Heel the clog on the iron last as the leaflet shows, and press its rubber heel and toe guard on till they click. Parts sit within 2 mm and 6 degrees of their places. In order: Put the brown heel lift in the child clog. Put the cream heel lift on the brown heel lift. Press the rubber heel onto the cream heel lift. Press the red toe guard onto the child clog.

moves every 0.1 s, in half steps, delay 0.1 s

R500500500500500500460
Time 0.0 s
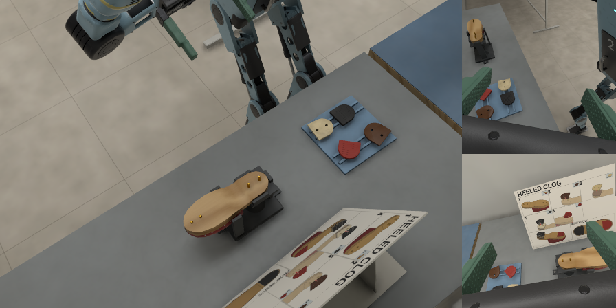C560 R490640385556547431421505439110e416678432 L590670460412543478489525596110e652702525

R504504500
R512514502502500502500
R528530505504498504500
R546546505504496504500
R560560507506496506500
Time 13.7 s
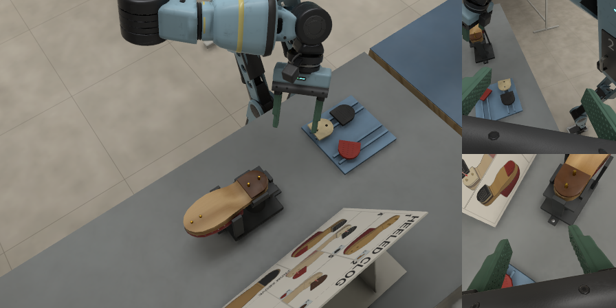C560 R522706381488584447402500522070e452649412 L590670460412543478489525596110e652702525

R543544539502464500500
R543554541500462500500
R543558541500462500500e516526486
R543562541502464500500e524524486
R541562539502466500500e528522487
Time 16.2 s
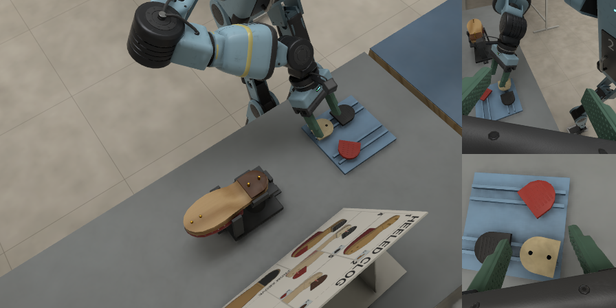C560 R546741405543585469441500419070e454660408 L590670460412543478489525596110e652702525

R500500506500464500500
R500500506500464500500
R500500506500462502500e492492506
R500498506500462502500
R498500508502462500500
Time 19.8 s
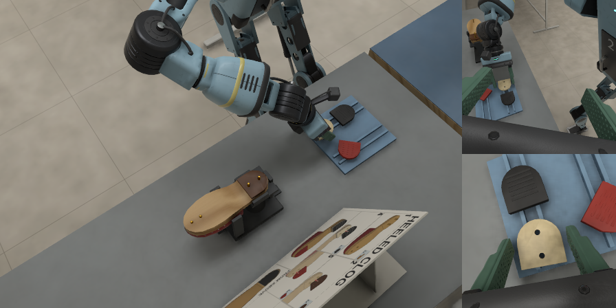C560 R544750409547585524545500411057e452665408 L590670460412543478489525596110e652702525

hold
hold
hold
R500488500
R498472500
R492450494
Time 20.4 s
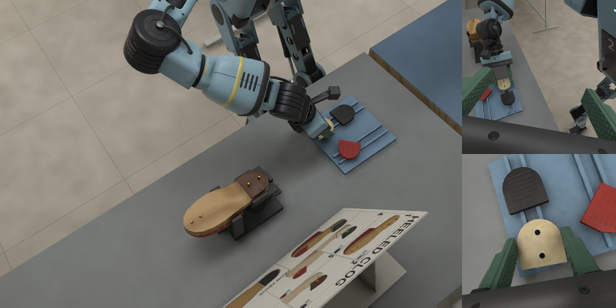C560 R544748409547585524545500411053e452665408 L590670460412543478489525596110e652702525

R484432484500498500500
R467426465
R449430449502496500500
R439434441
R437438439500496500500
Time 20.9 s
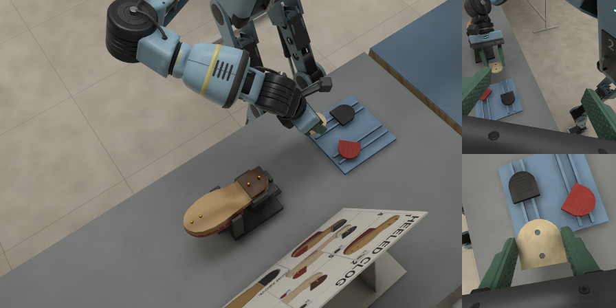C560 R535730400547585525547500412053e442661413 L590670460412543478489525596110e652702525

R437442437500494500500
R435446435e478508512
R431452431500496502500
R427460429500494502500
R429464427
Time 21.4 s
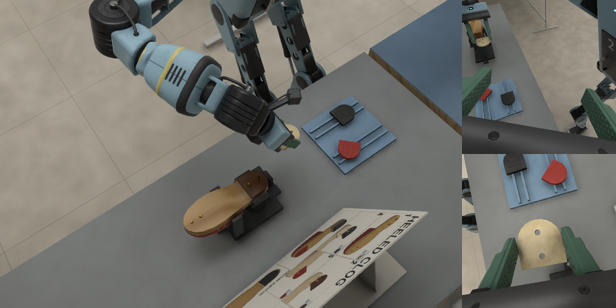C560 R517715382546585526550500414053e434662418 L590670460412543478489525596110e652702525

R429474427500496500500
R427484425500494500500
R427492425
R433498431500496502500
R443502441500496502500
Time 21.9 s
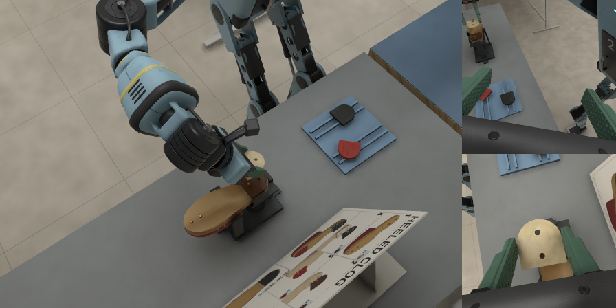C560 R497710361545585528554500416053e438660416 L590670460412543478489525596110e652702525

R455510453
R467518465500498500500
R482520482
R494518492
R500510498
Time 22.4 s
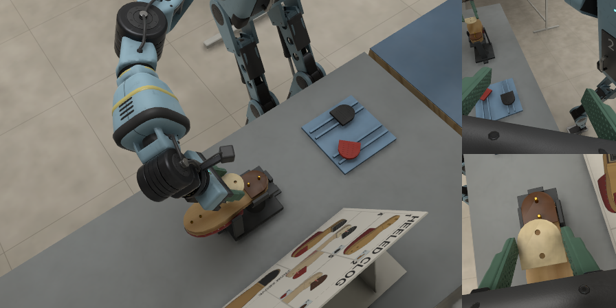C560 R488712352544585530556500417053e446662411 L590671460412543478489525596110e652702525

R500504500
hold
hold
R504502502
R512504506
R522508512
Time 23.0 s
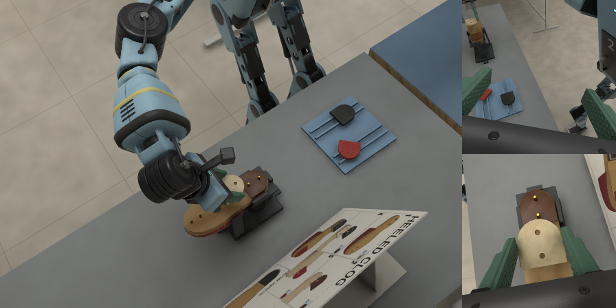C560 R488714352544585530556500417053e447662411 L590670460412543478489525596110e652702525

R530514519e484504506
R532516521e484506506
R532516521500500502500e486502506
R530512519e494500504
R526512515e494502502
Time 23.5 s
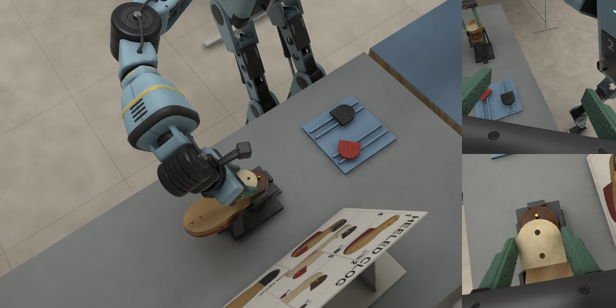C560 R495717356544585529556500417053e443663412 L590670460412543478489525596110e652702525

R518510510500502500500
R512508506
R506506504
R502506502
R500506500
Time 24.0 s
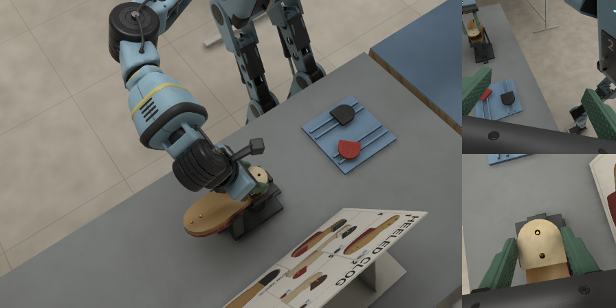C560 R500720359543585529555500417053e443663412 L590670460412543478489525596110e652702525

R498506500
R500506500
R500506500
R500506500
R500506498
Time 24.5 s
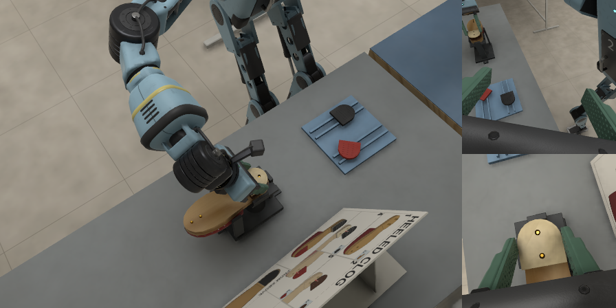C560 R500722359543585529555501417053e443664412 L590670460412543478489525596110e652702525

R500506498
R500506500
R500508500
R500508500
R500506500
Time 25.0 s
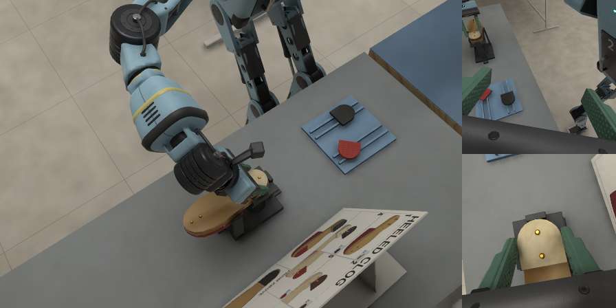C560 R500723359543585529555501417053e443664412 L590670460412543478489525596110e652702525

hold
R500506500500500500500
hold
hold
R500504500
R500502500500500500512
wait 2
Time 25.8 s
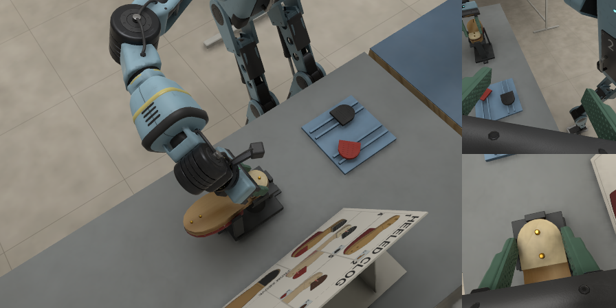C560 R500724359544585529555500416053e443664412 L590671460412543478489525596110e652702525

hold
hold
hold
R500488500
R500476502
R506456506500504500500
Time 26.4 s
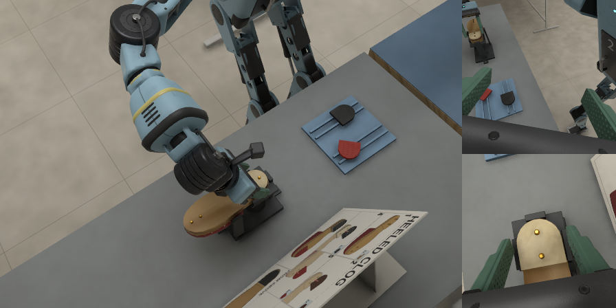C560 R500723359544585529555500416065e443664412 L590670460412543478489525596110e652702525

R516446514500512500500
R533458527500522500500
R545480537500530500500
R549494541500534500500
R549496541500536500500
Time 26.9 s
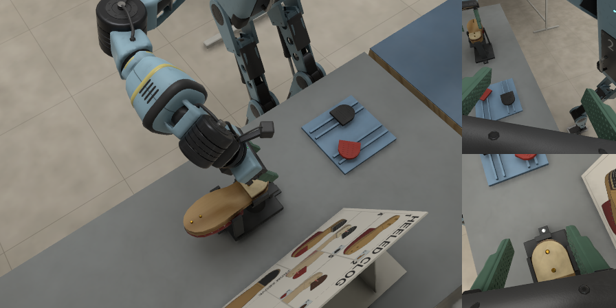C560 R507713365547585521541500409065e436661416 L590670460412543478489525596110e652702525

R549498543500536500500
R549498543500536500500
R549500541500536500500e486508508
R549502541500536500500e494502504
R547508541502536500500
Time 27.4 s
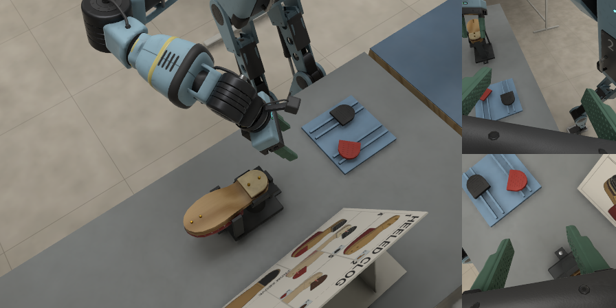C560 R521712377552585504509499400065e430661420 L590670460412543478489525596110e652702525

R549510541500536500504
R549514541500538500500
R547516541500538498500
R547522541500536498500
R547524539500536498500
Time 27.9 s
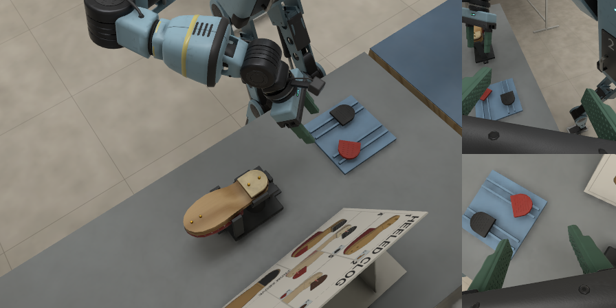C560 R533715387551585488478500403069e433656419 L590670460412543478489525596110e652702525

R547526539500538500500e556468477
R547530541498538500500e571472473
R547532541498536498500e583482472
R547532541500536498500e591488472
R545536543500536498500
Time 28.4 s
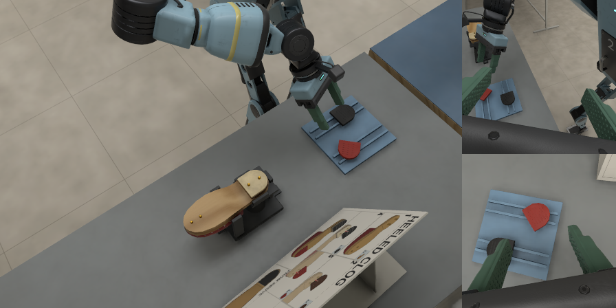C560 R546723399544585471447499415069e451648413 L590670460412543478489525596110e652702525

R545536541500536498500
R541534537500532498500e592520480
R533536533500526498500e574538481
R524538524500520498500e558538485
R516536516500514500500e546528493
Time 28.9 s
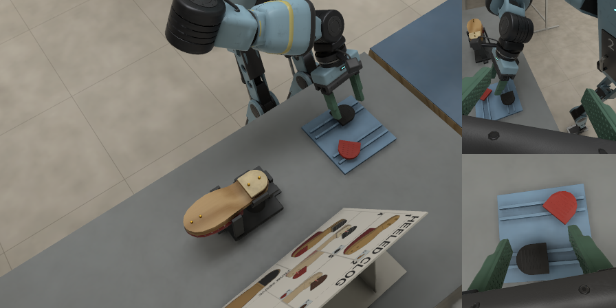C560 R558734411533585459422500438069e477652406 L590670460412543478489525596110e652702525

R508526508
R502516502500502500500
R498512500
hold
R500500500
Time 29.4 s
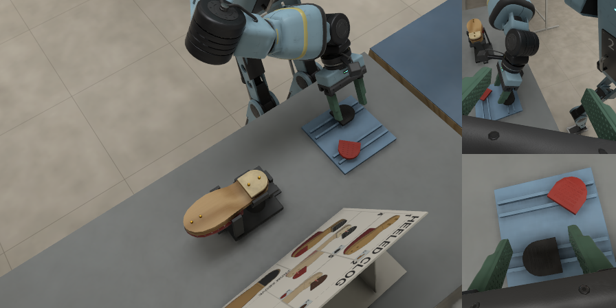C560 R560740413530585457418500443069e484657405 L590671460412543478489525596110e652702525

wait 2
R500506506
R498514514
R496524520
R496530522
R498532516
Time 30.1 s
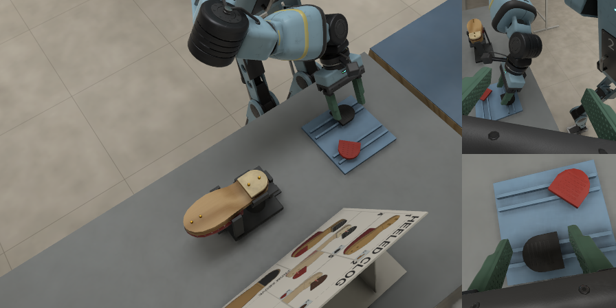C560 R560743416530585457418500443069e485659405 L590670460412543478489525596110e652702525

R498528506
R498522502
R500514500
hold
hold
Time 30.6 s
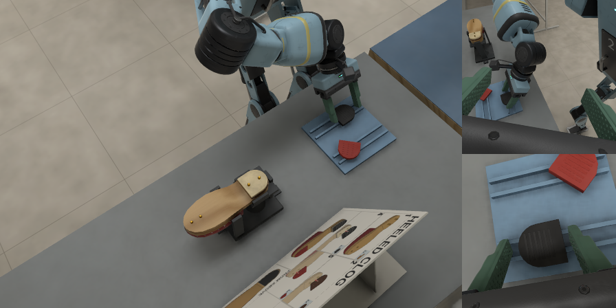C560 R559750418530585457418500443069e488663404 L590670460412543478489525596110e652702525

R500500500498500498473
hold
R500500500500500500500
hold
hold
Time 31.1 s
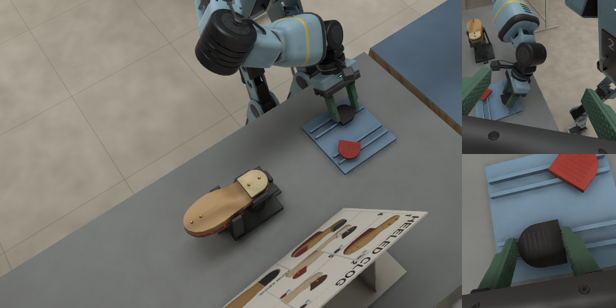C560 R559750418530585456418500443052e488664404 L590670460412543478489525596110e652702525

hold
R500488500
R498472500
R492450494
R480434486
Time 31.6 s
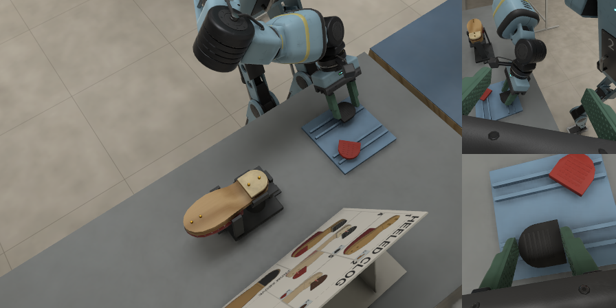C560 R559746418530585456418500443052e487661405 L590670460412543478489525596110e652702525

R459430467
R439434453
R427440445
R425446442e375496528
R425450441502502502500e383508534
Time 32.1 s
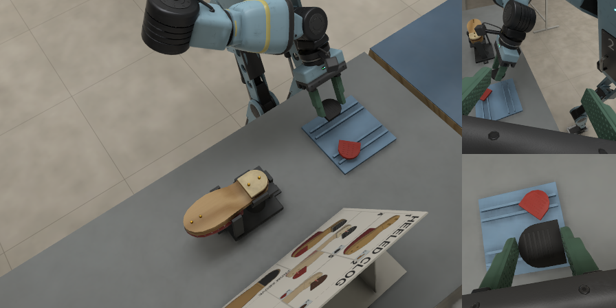C560 R545727407531584456418501443052e463651408 L590670460412543478489525596110e652702525

R423454438e387516540
R421458438e393528544
R417466436e403542546
R415476434e415552546
R415484434e429558545
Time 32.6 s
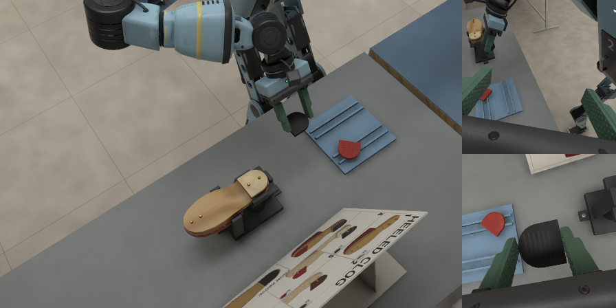C560 R523716389531585456417501444052e432658420 L590671460412543478489525596110e652702525

R415490434500502502500e443558541
R417500434
R425504440
R435508449
R449514459
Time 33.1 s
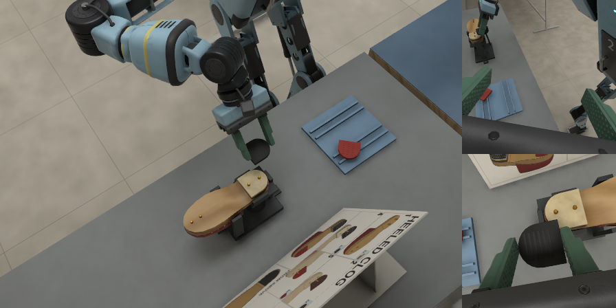C560 R503715373530585456417500444052e417673431 L590670460412543478489525596110e652702525

R465520469500500500500
R480518484
R492516494
hold
hold
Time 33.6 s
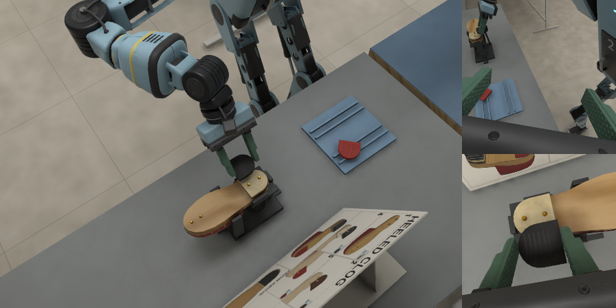C560 R495719366530585456417500444052e414678434 L590670460412543478489525596110e652702525

hold
R504498496
R508496490
R516496480
R523498470
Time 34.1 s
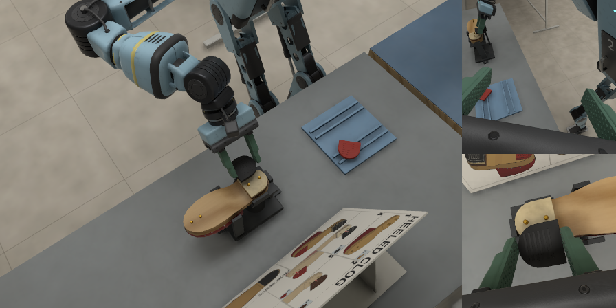C560 R496719364530585456417500445052e415677433 L590670460412543478489525596110e652702525

R523498472
R518500478500502500500
R512500486
R506502492502500500500
R502504496
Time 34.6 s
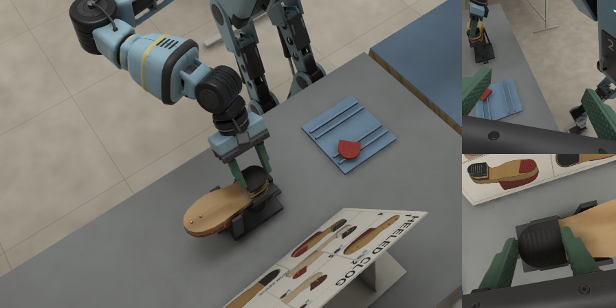C560 R501719358529585456416500445053e421669427 L590670460412543478489525596110e652702525

R500504498
R500504500
R500506500
R500506500
R500506500
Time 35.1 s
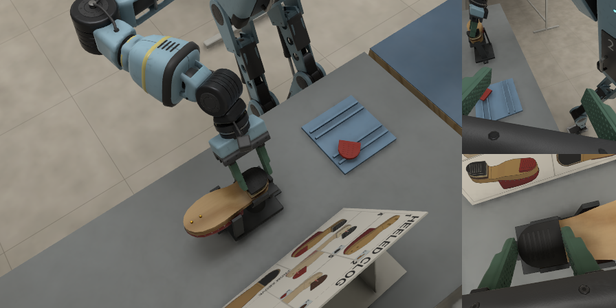C560 R501720358529585457416501445054e421668426 L590670460412543478489525596110e652702525

R500506500
R500506500
hold
hold
R500510500
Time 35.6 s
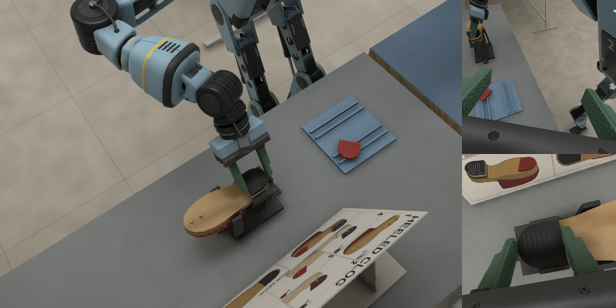C560 R501721358529585456416501445054e421668426 L590670460412543478489525596110e652702525

R500514500
R500520500
R500526500502500502500
R500528500
R500530500
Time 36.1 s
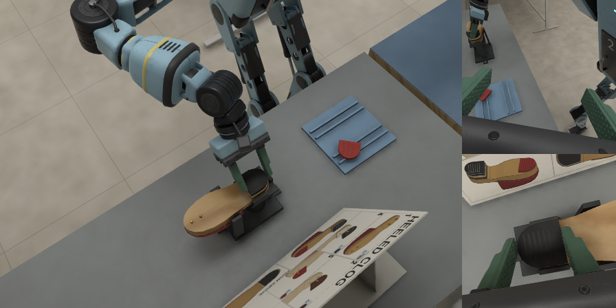C560 R501722358529584455416500445054e421668426 L590670461412543478489526596110e652702525

R500530500
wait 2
R500520500
R500512500
R500506500
R500498500
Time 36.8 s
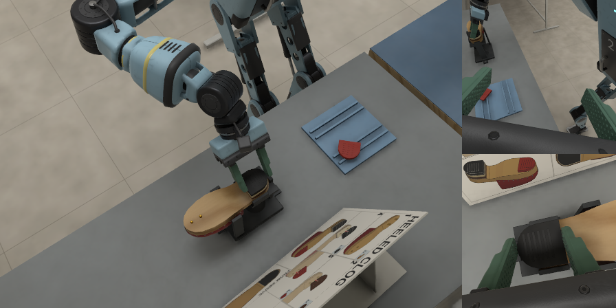C560 R501722358529584455416500445054e421669426 L590671461412543478489525596110e652702525

R500496500
R502494500
hold
R500496500
hold
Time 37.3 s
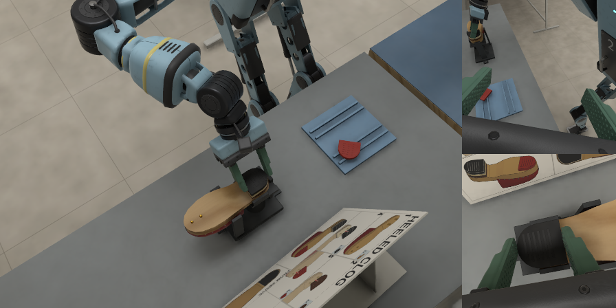C560 R501721358529585457416501445054e422668426 L590670460412543478489525596110e652702525

hold
R500502500
R500506500498500500512
hold
hold
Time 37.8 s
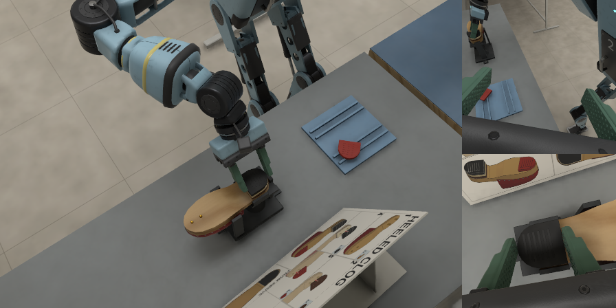C560 R501722358529585456416500445055e421668426 L590670460412543478489525596110e652702525

hold
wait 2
R500492500
R502478502
R516460508500494500500
R534452519500488500500
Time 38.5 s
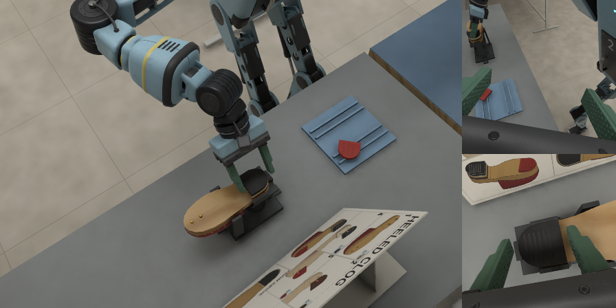C560 R501719358529585456416500445066e421668427 L590670460412543478489525596110e652702525

R561464533500478500500e520476484
R583482544500470500500e532472477
R593498548500466500500e541468473
R593506550500464500497e545468473
R591516550500466500500e551472471
